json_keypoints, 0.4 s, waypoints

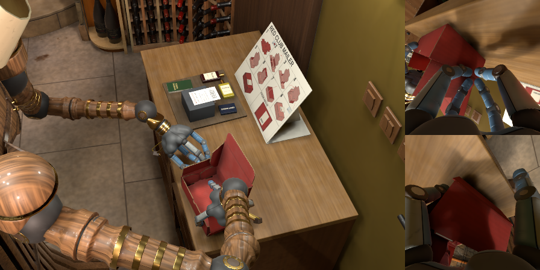R 608 -120 853, 1 29 -96, -100 7 1, 138, tips 0 -81 179, 121 0 175, 4 76 179, -123 0 175. L 625 98 879, 51 -67 -54, -6 60 -80, 17, tips 0 21 179, 18 4 177, -3 -15 176, -20 0 179. Base. Camera 224 -901 2329, 24 59 -77, 93 -38 0
{"right": {"points": [606.6, -154.8, 968.2, 687.1, -125.5, 853.0, 529.6, -114.7, 853.8], "thumb": [0.0, -81.0, 178.6], "index": [121.0, 0.2, 175.4], "middle": [4.0, 76.4, 179.0], "ring": [-122.7, -0.2, 174.9]}, "left": {"points": [563.8, 178.5, 943.2, 624.2, 109.1, 864.1, 626.3, 87.2, 893.4], "thumb": [0.0, 20.8, 179.0], "index": [17.6, 3.7, 176.9], "middle": [-3.1, -15.5, 176.0], "ring": [-20.2, -0.1, 178.5]}, "base": [0.0, 0.0, 0.000]}

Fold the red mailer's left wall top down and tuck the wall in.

{"right": {"points": [605.8, -149.0, 968.7, 678.5, -117.8, 853.6, 535.7, -109.9, 854.4], "thumb": [0.0, -63.1, 178.1], "index": [120.6, 0.2, 175.6], "middle": [-1.9, 53.5, 178.0], "ring": [-128.7, -0.2, 170.6]}, "left": {"points": [553.0, 138.6, 956.4, 623.6, 102.2, 863.2, 628.3, 64.2, 894.6], "thumb": [0.0, 21.1, 179.3], "index": [23.6, -2.8, 180.6], "middle": [4.6, -28.8, 182.8], "ring": [-20.5, -0.1, 178.7]}, "base": [0.0, -0.1, 0.000]}
